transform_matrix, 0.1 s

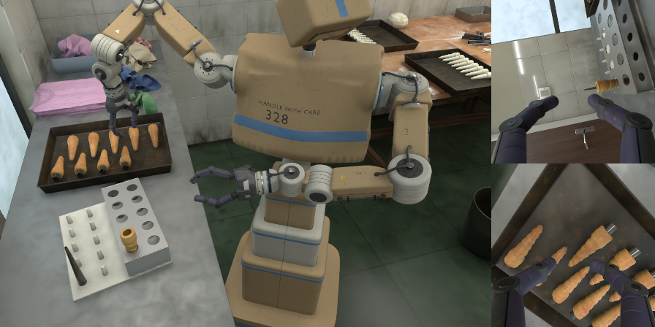R 69 -598 128, -7 4 -100, 94 -34 -8, 43, tips 0 -30 146, 0 30 147. L 392 -211 222, 27 -96 -10, 9 13 -99, 37, tips 0 27 146, 0 -27 146. Base. Camera 1025 70 863, -75 -19 -63, -24 97 0
right matrix: 0.344 0.936 -0.074 0.069 0.939 -0.342 0.038 -0.598 0.011 -0.083 -0.997 0.128; gripper: 0.043; thumb: 0.000 -0.030 0.146; index: 0.000 0.030 0.147
left matrix: -0.957 0.091 0.274 0.392 -0.261 0.134 -0.956 -0.211 -0.123 -0.987 -0.105 0.222; gripper: 0.037; thumb: 0.000 0.027 0.146; index: 0.000 -0.027 0.146
base: 0.000 0.000 0.000

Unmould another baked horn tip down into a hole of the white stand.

right matrix: 0.555 0.827 -0.092 0.025 0.831 -0.546 0.110 -0.601 0.041 -0.137 -0.990 0.120
left matrix: -0.949 0.199 0.243 0.389 -0.212 0.166 -0.963 -0.217 -0.232 -0.966 -0.115 0.225
